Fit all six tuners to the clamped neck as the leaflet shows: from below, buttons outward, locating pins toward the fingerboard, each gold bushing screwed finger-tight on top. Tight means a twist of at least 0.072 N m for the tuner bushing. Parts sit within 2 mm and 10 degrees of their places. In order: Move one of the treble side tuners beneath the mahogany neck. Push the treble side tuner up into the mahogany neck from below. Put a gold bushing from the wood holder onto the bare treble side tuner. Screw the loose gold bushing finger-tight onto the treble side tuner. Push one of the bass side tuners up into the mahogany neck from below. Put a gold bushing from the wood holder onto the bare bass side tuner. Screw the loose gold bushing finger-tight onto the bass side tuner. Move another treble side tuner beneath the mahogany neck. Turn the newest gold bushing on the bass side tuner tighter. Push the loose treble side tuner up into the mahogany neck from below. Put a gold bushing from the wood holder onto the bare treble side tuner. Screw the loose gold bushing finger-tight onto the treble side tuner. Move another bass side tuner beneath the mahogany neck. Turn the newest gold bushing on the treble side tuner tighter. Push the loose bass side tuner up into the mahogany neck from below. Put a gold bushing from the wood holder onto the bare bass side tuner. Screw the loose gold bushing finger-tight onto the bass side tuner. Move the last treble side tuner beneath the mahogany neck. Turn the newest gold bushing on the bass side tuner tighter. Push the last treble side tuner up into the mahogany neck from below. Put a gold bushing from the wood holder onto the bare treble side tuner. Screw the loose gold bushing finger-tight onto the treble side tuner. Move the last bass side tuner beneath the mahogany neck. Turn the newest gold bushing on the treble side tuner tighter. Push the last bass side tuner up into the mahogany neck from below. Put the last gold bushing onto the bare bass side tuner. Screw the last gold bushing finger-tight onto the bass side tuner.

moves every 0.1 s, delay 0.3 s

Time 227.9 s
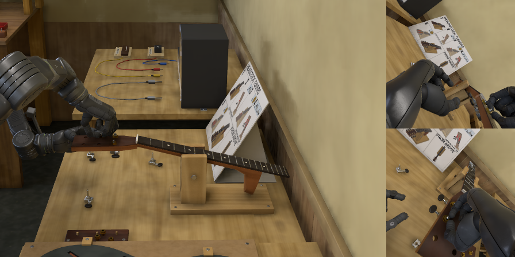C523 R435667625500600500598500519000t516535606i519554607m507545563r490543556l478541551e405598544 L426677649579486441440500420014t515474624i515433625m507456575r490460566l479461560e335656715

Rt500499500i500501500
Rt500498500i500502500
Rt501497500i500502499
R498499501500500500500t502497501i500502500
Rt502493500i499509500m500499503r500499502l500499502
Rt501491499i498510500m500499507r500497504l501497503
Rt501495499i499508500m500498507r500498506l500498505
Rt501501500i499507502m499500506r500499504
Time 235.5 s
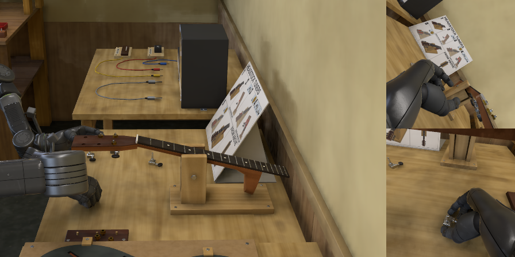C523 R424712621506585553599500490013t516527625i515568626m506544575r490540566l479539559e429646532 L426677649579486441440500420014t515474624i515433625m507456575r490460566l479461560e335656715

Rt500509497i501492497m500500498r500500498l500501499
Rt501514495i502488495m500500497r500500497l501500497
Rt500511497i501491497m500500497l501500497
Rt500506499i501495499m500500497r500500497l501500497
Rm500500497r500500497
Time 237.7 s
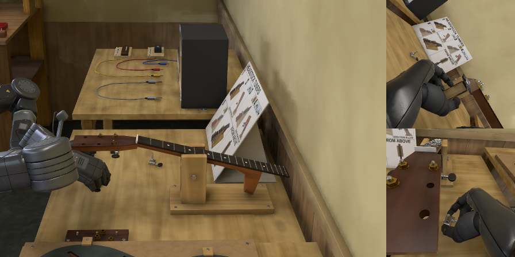C523 R435689606515584551596500471010t516529625i515565625m507544565r490541559l479541553e426633517 L426681630586485451450500413014t515474624i515433625m507456575r490460566l479461560e357666704

R506485490500504500500 L512497460498497496500e510541455
R503493496i501494499 L509497472499498497500e503530468
Rm500499501 L505498484499499498500e499519481
hold
hold
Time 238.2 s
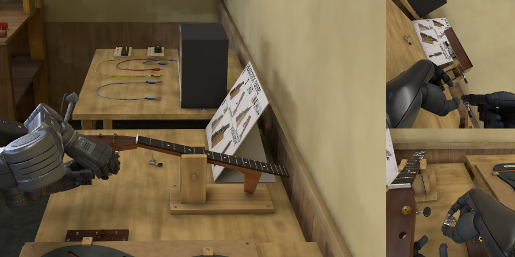C523 R443676597521585549592500460011t515529624i515565625m507545564r490542557l478541552e421626507 L432681605589476460459500409014t515474624i515433625m507456575r490460566l479461560e372693677

hold
hold
hold
hold
R499498501
R498498502
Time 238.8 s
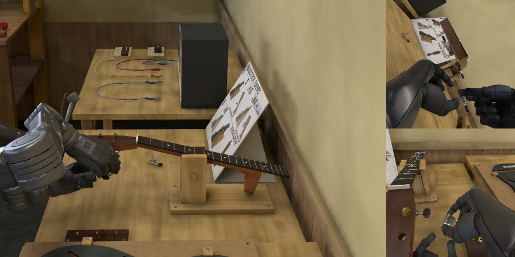C523 R443676597521585549592500460010t515529624i515565625m507544565r490542557l478541552e421626507 L433681602588474461460500409014t515474624i515433625m507456575r490460566l479461560e372698672

hold
R499499501
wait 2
L501498499e499503498
L504497498501500500500t500496499i500504499m500500499r500500499l500500499e498505497
L507496496502499500500t500499500i500501500e498506495
L510495496t500496500i500503500e500505493
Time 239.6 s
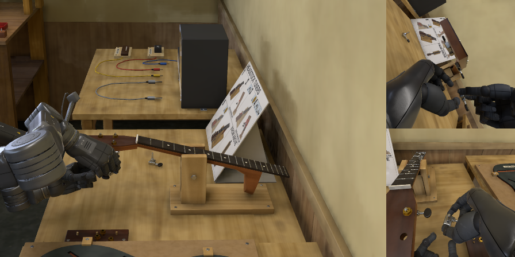C523 R443676597521585549592500460010t515529624i515565625m507544565r490542557l478541552e421626507 L433681602588474461460500409014t515474624i515433625m507456575r490460566l479461560e372698672

L511495495502499500500t500492499i501507499m500500497r500500498l501500498
L511495495t500501500i500499500m500500501r500500501l501500500
L508495496502500499500t500504501
L506496497i499495501
L502497498501500500500l500500501
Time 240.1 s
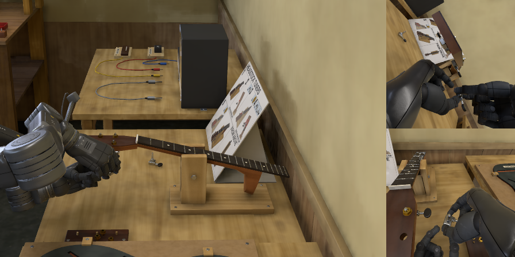C523 R443676597521585549592500460010t515529624i515565625m507544565r490542557l478541552e421626507 L437679600589475461461502408007t515469624i515437625m507456573r490460565l479461559e372700670

hold
hold
Lt500496500i500503500
Rt502506499 Lt500494500i501505500
Lt500494500i501506500
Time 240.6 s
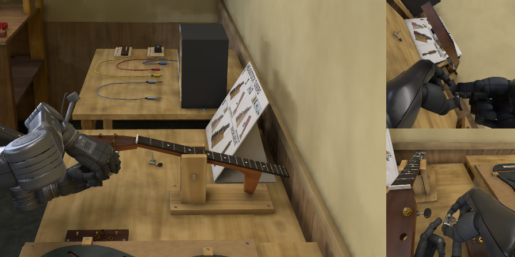C523 R443676597521585549592500460010t515529624i515565625m507544565r490542557l478541552e421626507 L440678599589476461461504408013t515473625i515433625m507456575r490460567l479461560e374699668

Lt500495500i501506500
Lt500499499i500502499
Lt501493497i501508497m500500499r500500498l500500499
Lt501486495i502515495m500500497r500500497l500500497
Lt502481494i503519493
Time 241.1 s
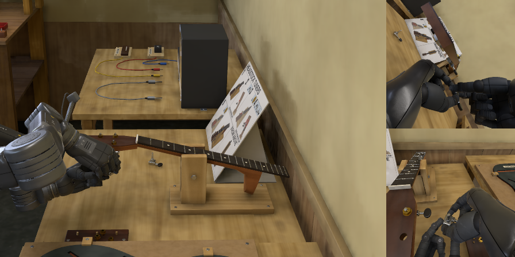C523 R443676597521585549592500460010t516529624i515565625m507544565r490542557l478541552e421626507 L440678599589476461461504408006t515468625i516438626m507456575r490460567l479461560e374699668

Lm500500497r500500497l501500497
Lm500500497r500500497
Lm500500497r500500497l501499498
Lt501483494m500500497r500500497l500500498
Rt500506498
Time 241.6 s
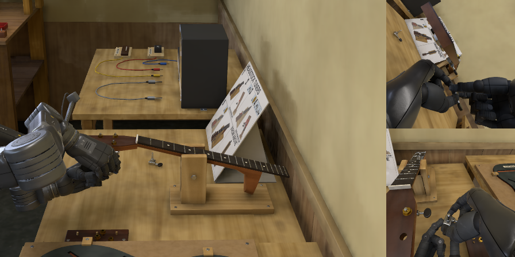C523 R443676597521585549592500460010t516529624i515565625m507544565r490542557l478541552e421626507 L440678599589476461461504408004t515466624i516439625m507456571r491460562l479461556e374699668

Lm500500497r500500497l500500498
Rt500504499i501495499
Rt500502500i500498500 Lm500500497r499499498l500499498
R499499500500501500500t500499500i500501500
Rt500499500i500501500 Lt502483494m500500497r500499499l500499499
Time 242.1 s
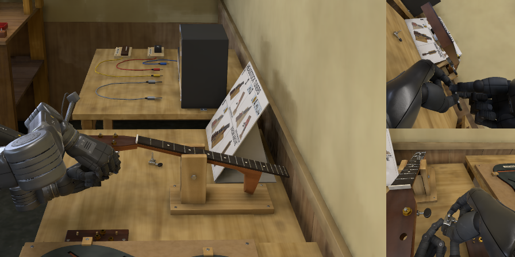C523 R443676597521585549592500460010t516529624i515565625m507544565r490542557l478541552e421626507 L440678599589476461461504408004t515466624i516439625m507456567r491460558l479460553e374699668

Rt500498500i500502500
Rt500498500i500503500 Lm500499499r500498499l500499499
Rt500495500i500505500m500500501r500500501l500500501
Rm500499505r500500503l500500503
R498498501m500500506r500499504l500499503
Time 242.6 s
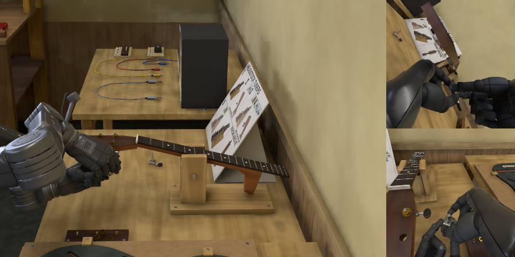C523 R443676597521585549591500459014t516526624i515568626m507544565r490542557l478541552e421626507 L440678599589476461461504408004t515466624i516439625m507455563r490459557l478459551e374699668

R498496500m500500506r500500504l500500503
R498493499t499500500r500501503l500500502
R497488496m500500503r500500502
R496482494r500500502l500500502
R495476492
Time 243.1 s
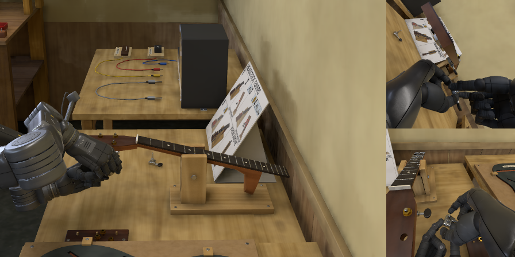C523 R443675597521585549591500459020t516522624i515572626m507543573r490542563l478541556e421625507 L440678599589476461461504408004t515466624i516439625m507455563r490458556l478458551e374699668

R494473491r500499501l501500501
R495475492r500499501e491488490
R496480494l501499501
R497488497r500499501
hold
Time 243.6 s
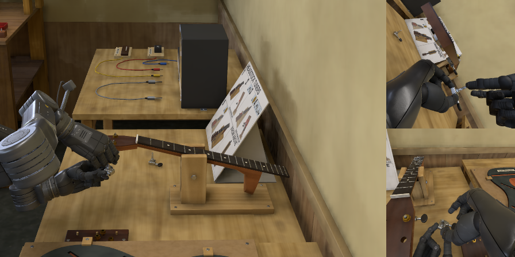C523 R441665593522585549591500459020t515522624i515572626m507543574r490541565l478541558e418622504 L440678599589476461461504408004t515466624i516439625m507455563r490458556l478458551e374699668

R499498500
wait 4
L499498501
hold
hold
hold
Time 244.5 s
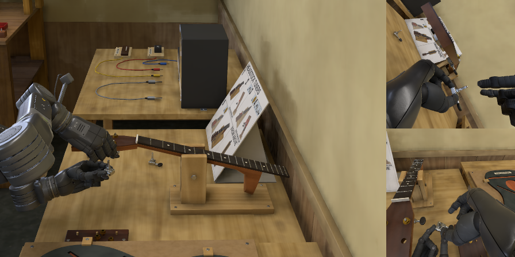C523 R441662592521585549591500459020t515522624i515572626m507543574r490540566l479540559e416620501 L440678599589476461461504408004t515466624i516439625m507455563r490458556l478458551e374699668

Rt500499500i499501500
Rt500492501i499510501
Rt500480502i499522501
Rt500472499i500525499
Rt500475497i501522496
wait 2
Ri500502500
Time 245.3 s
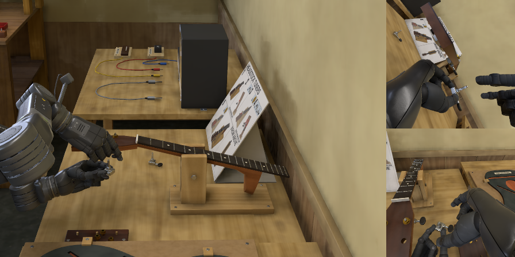C523 R441662592521585548591500459056t515499625i514596626m507544574r490540566l479540559e416620501 L440678599589476461461504408004t515466624i516439625m507455563r490458556l478458551e374699668

hold
hold
hold
hold
hold
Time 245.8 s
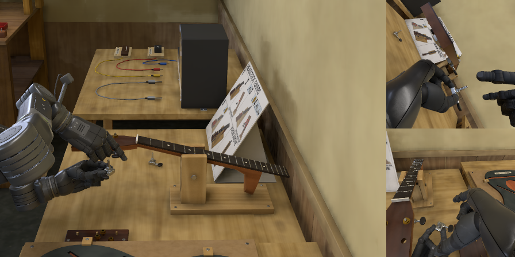C523 R441662592521585548591500459071t515488623i515606624m507544574r490540566l479540559e416620501 L440678599589476461461504408004t515466624i516439625m507455563r490458556l478458551e374699668

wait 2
R499500500499496500500t500510502i500495502 L496501504500496500500
R500502499498491500500t500515501i500490502 L492503509499492500500e493514493
R500506497497484500500t500515497i500489501 L487506516498485500500e485527486
R501510496496478501500t500512492i500488497 L484508523498479500500e479535480
R501513495495472501500t501512484i500489491 L482507527498475500500e476536475
R502516495494468501500t501509486i500488484 L482505526497475499500e477532473
R501516495494466500500t501511491i501489486 L486501521497480499500e483523477
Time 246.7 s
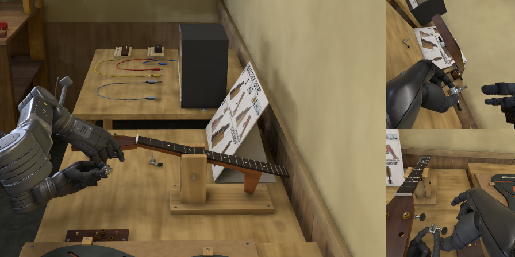C523 R441664591514586549596500472049t515505622i515594625m507544574r490540566l479540559e416622498 L437680604593476474473502404004t515466624i516439625m507455563r490458556l478458551e371704666

R501517495494465499500t501511497i501490492 L490499515498486499500e490513484
R501516495494465498500t501510499i501490498 L495498509499492499500e496506492
R501516495494465498500t501508499i501490499
R501516495494465497500t499498499i500499499 L499499501
R500516496495465496500t499494500i500498500 L499498500500500500500
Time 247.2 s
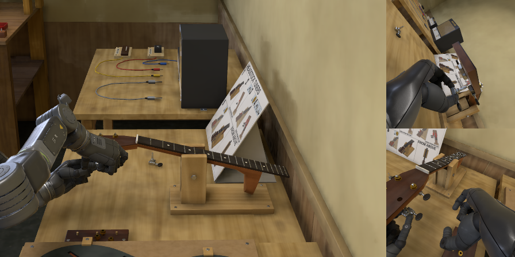C523 R441672588489591540596500526021t517522607i516574608m507544574r490540566l479540559e413632485 L431682615597475506506499400004t515466624i516439625m507455563r490458556l478458551e362717656

R499516496495465495500t500499500i500497500
R499516496496465495500t501503500
R499517496496465495500t501504500e507513506
R499517496497465494500t500503500e508511509
R499517496497465493500t500502499i500497499m499500499
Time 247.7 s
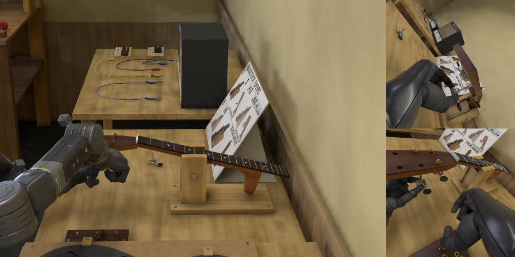C523 R441680585476595521566500575016t517524606i517566608m507544574r490540566l479540559e413640482 L431682615597475507507499400004t515466624i516439625m507455563r490458556l478458551e362718655

R498516495498465493500t500501500i500500501m499500500
R498516495499465494500i500499500
R498517495500465494500t501501500i500501500
R498517495500465493500t500501500
R498516495501465493500t500501500e509510516
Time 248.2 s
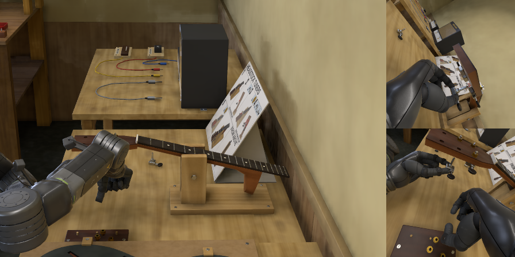C523 R441690582480598501508500600011t517528606i518564608m506543574r490540566l479540559e418648488 L431682615597475507507499400004t515466624i516439625m507455563r490458556l478458551e362717655

R498516494502465494500e509508517
R498517494502465494500
R498517494503465494500
R498516494504465495500
R498515494504468496500
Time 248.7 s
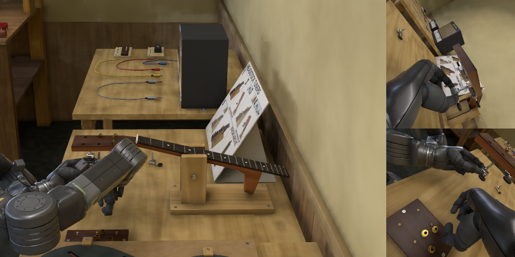C523 R441698579490599495457500590010t517529606i518565607m506543574r490540566l479540559e421652494 L431682615597475507507499400004t515466624i516439625m507455563r490458556l478458551e362718655

R498513495503473496500e505506513
R498509497502481497500e503502509
R499505498502487498500
R499502499501493499500
hold
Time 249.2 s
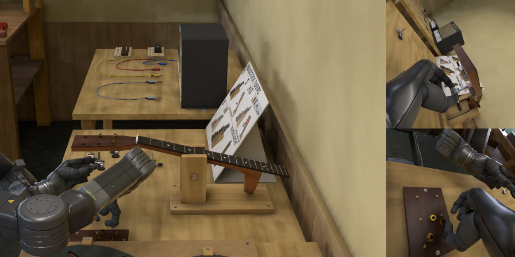C523 R441706576499600499418500557010t517529606i518565607m506543574r490540566l479540559e424658501 L431681615597475507507499400004t515466624i516439625m507455563r490458556l478458551e362718654

Lt503483494r499499500
hold
hold
R499501501 L499498502500501500500e497503501
R499503501 L499497502500502500500e494505501
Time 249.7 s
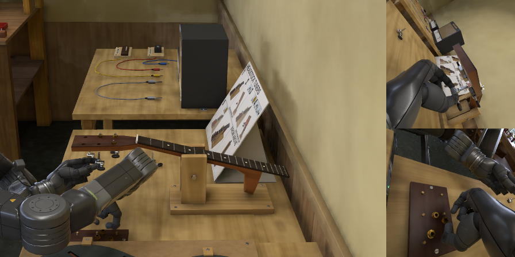C523 R441707576501600500413500549010t517529606i518565607m506543574r490540566l479540559e424658502 L431682615597475507507499400004t515466624i516439625m507455563r490457556l478458551e362717654

R498507501 L499496502e493506500
R498508501 L499495501500501499500e494505497
R498508500 Le494506496
R499505500t500503500i500498500 L499497500e494506495
R499502501500501500500t500505500i500495500 L499497500500500499500e493506495
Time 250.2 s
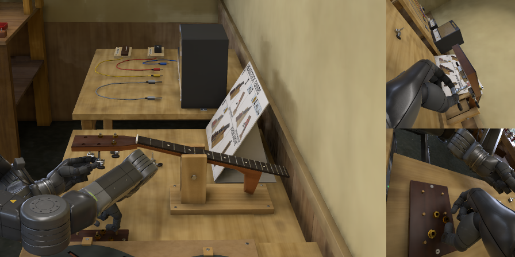C523 R441709576501600500413500549010t517529606i518565607m506543574r490540566l479540559e424659502 L431681616597475505505499400004t515466624i516439625m507455563r489457556l478458551e360719655

R499500501 L499496501e494505495
Ri500495500 L499496501500500498500e494505495
Ri501495500 L499497501e494505495
Rt500501500i501495500 L499496500e496503496
Rt500502500i501495500
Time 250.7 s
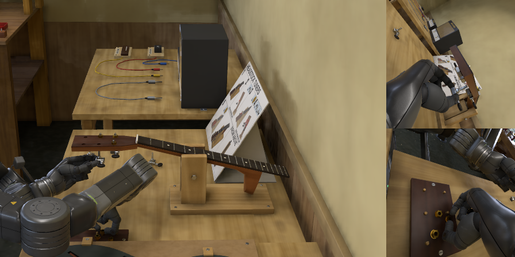C523 R441711576500600500413500550003t517534606i518560608m506543574r490540566l479540559e424660502 L431679616596474505505499400004t516466624i516439625m507455563r489457556l478458551e357722652

Rt500500499i500499499 L499497501500500499500
Rt500503498i500497497m500500498r500500499l500500499
Rm501500497r500500497l500500498 L499498501
Ri501496498m501500497l500500497
Rt501504498i501495498m500500497r500500497
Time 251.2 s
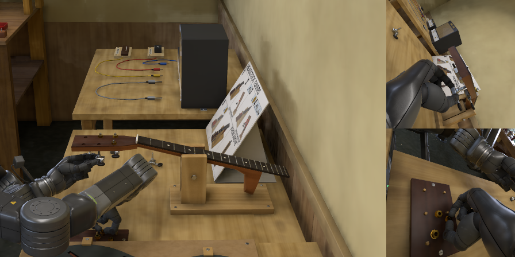C523 R441711576500600500413500550001t517534606i519557608m506543574r490540566l479540559e424660502 L431678615596472505505499400004t516466624i516439625m507455563r489457556l478458551e356723651

Rt501505498m500500497r500500497l501501498
Rt501506498i501494497m500500497r500500497l501501498
R499498500 L499498501
R499497500t501507497i501492496m500500497r500501498l500500498 L499497501
R499495501 L499496501
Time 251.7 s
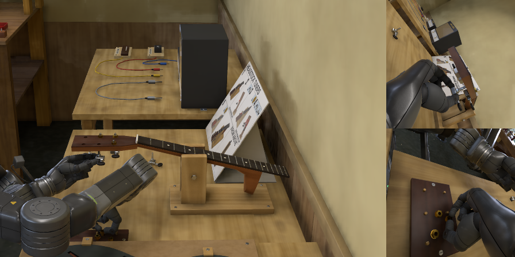C523 R441711576500600500413500550001t517534606i519557608m507544568r490540561l479540555e424660502 L431678616596472505505500400004t516466624i516439625m507455563r489457556l478458551e356723651

R499493501t501508496m500500497r500501498l500500498 L499495500
R499491501 L499494500
R499491501m500501498r500501498l500501498 L499494500
R499486502499499500500 L499494501
R498478505499497501500 L499494501
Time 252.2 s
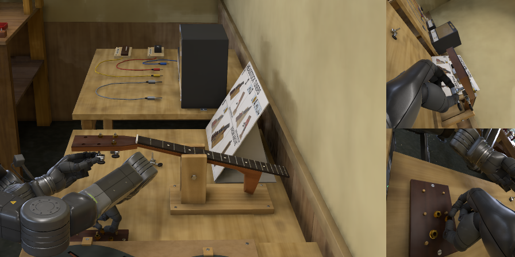C523 R441709576500600500413500550001t518534606i518557608m507544564r490541558l479541552e424659502 L431677616596472505505499400004t516466624i516439625m507455563r489457556l478458551e356722650

R498465511499495501500m500501499r499501499 L499494501
R498455516498494501500e507478522 L498494501
R497447522498493501500e508472530 L498494501
R496445527498494500500e507471535 L499494501
R495447533499496500500e505474538 L499494500
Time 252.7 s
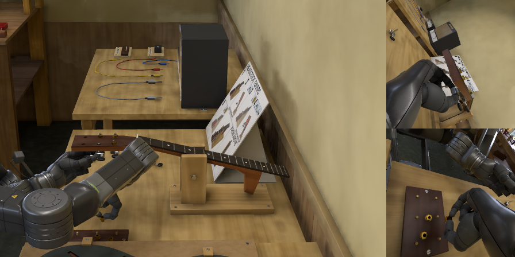C523 R441699578499600499411500546002t518534606i518557608m507545563r490542556l478541551e425656505 L431675616596472505505500400004t516466624i516439625m507455563r489457556l478458551e357722650

R494450538e503474541 L499493501
R492454544500500500500e500476543 L499494501
R490460548501502499500e498478544 L499495501
R489466549501504499500e496482544
R489472546502505499500e494483539
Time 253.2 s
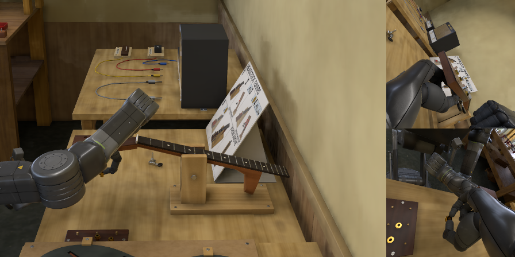C523 R439674593499600497408500540002t518534606i518557608m507545562r490543556l478542551e428643521 L431672615596472505505500400004t515467624i516439625m507455563r489457556l478458551e358721650

R491478538502504499500
R493486526501503499500
R495492514
R497496506
hold
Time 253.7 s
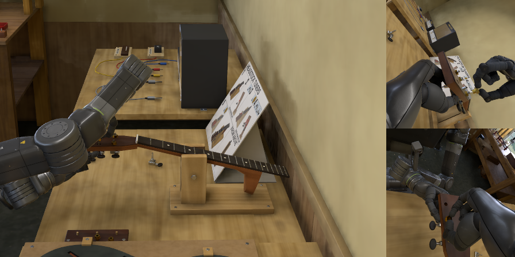C523 R434660615500600499411500545002t518534606i518557608m507545562r490543556l478542551e425633543 L431672615596473505505499400004t514467624i516439625m507455563r489457556l478458551e358721649

hold
R499501500501500500500
R499502500
R498504500
R498505499
R498506499
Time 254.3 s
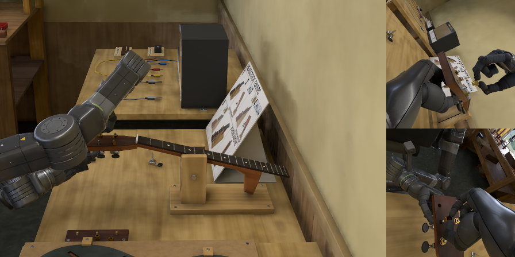C523 R434659617500600499411500546002t518534606i518557608m507545562r490543556l478542551e425633544 L431672615596472505505499400004t514467624i516439625m507455563r489457556l478458551e358721649

R498506500
R498506501
R498505501
R499505500
R499505500
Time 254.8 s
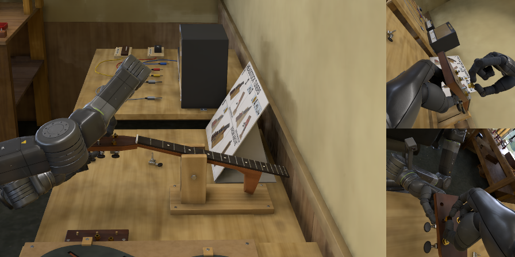C523 R434662616500600500411500546002t518534606i518557608m507545562r490543556l478542551e426635543 L431672615596472505505499400004t514467624i516439625m507455563r489457556l478458551e358721649

R499506500
R498505500
R498504500 Lt505483494
R499503500500504500500
R500501500500524499500e503497476
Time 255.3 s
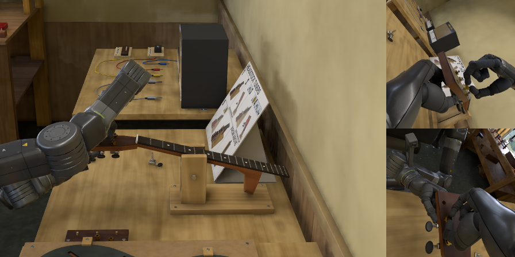C523 R434665616500600500411500546002t518534606i518557608m507545562r490543556l478542551e426636542 L431672615596472505505499400004t514467624i516439625m507455563r489457556l478458551e358721649

R500500500500545499500
R500500499500559500500e498487442
R500500499501562500500
R499500499501559500500e487469456 Le501499500
R499500499501555500500
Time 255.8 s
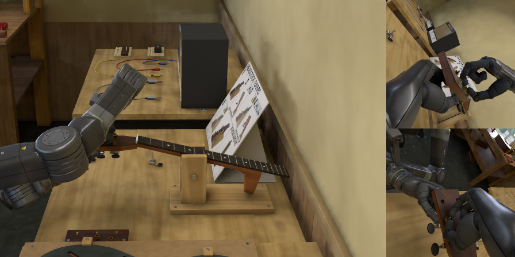C523 R434667616501600499434501575002t518534606i518557608m507545562r490543556l478542551e427635528 L431672616596472505505499400005t514467624i516440625m507455563r489457556l478458551e358721649

R499500499501552500500e479455484
R498500499501550500500 Lt506482494i503517494
R498499499500550499500
R498500499500551499500
R498500500500552499500e474457530
